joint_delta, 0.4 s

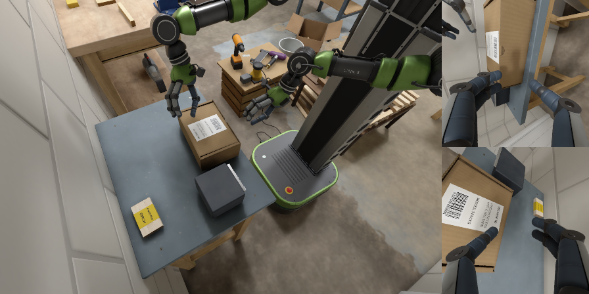R joints 4 24 60 22 -99 -41, 634 -121 153, 35 68 -65, 75 21 63, 56, tips 0 -38 146, 12 35 147, -12 35 147. L joints -55 -7 87 -16 -71 60, 422 -42 88, 85 2 -53, -53 0 -85, 44, tips 0 31 145, 12 -30 147, -12 -30 147. Torso joints 816. Base. Camera 753 319 662, -26 -46 -85, -88 48 2

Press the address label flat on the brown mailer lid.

R562431672496380479499t500500500i500500500m500501500 L501501499500500499499t500500500i500500500m500500500 B500500500
